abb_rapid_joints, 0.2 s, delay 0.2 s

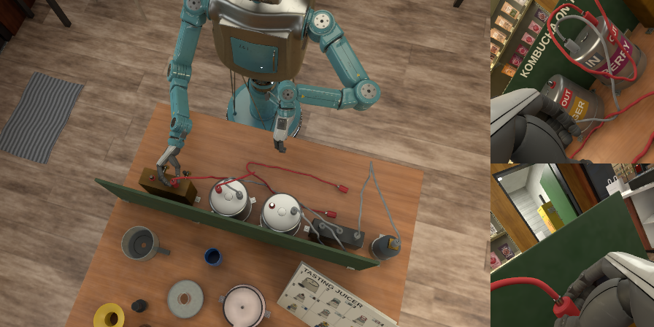R joints 46 13 -30 79 -12 -42 120, 736 -148 990, 74 59 -31, 62 -79 -2, 17, tips 14 31 124, 20 62 125, 3 64 125. L joints 81 50 -75 132 40 -99 69, 469 214 992, 7 21 -98, -100 1 -7, 32, tips 15 -23 125, 21 -70 125, 4 -71 125. Torso joints 298. Base. Camera 1039 300 2409, -30 -14 -94, -29 96 -5
T_ROB_R: MoveAbsJ [46.3,13.2,-30.0,78.7,-12.1,-41.7,120.5], vmax, fine, tool0;
T_ROB_R: g_MoveTo 16.9;
T_ROB_R: Set_thumb [13.9,31.2,124.2];
T_ROB_R: Set_index [20.4,62.3,125.1];
T_ROB_R: Set_middle [2.6,63.7,125.4];
T_ROB_L: MoveAbsJ [80.7,50.2,-75.1,132.0,40.2,-99.0,69.0], vmax, fine, tool0;
T_ROB_L: g_MoveTo 32.4;
T_ROB_L: Set_thumb [15.2,-23.0,124.6];
T_ROB_L: Set_index [21.3,-70.2,125.1];
T_ROB_L: Set_middle [4.3,-70.7,124.8];
Set_torso [297.6];
Set_base [0.0,0.0,0.0];

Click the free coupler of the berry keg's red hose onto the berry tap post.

T_ROB_R: MoveAbsJ [45.7,13.1,-31.7,76.6,-15.5,-39.2,118.9], vmax, fine, tool0;
T_ROB_R: g_MoveTo 2.1;
T_ROB_R: Set_thumb [20.6,80.1,93.4];
T_ROB_R: Set_index [19.7,30.0,107.6];
T_ROB_R: Set_middle [4.7,43.6,115.4];
T_ROB_L: MoveAbsJ [80.7,50.1,-75.1,131.8,40.2,-98.9,68.9], vmax, fine, tool0;
T_ROB_L: g_MoveTo 32.3;
T_ROB_L: Set_thumb [15.1,-22.5,124.5];
T_ROB_L: Set_index [21.3,-70.1,125.1];
T_ROB_L: Set_middle [3.7,-71.1,124.8];
Set_base [0.0,0.1,0.0];
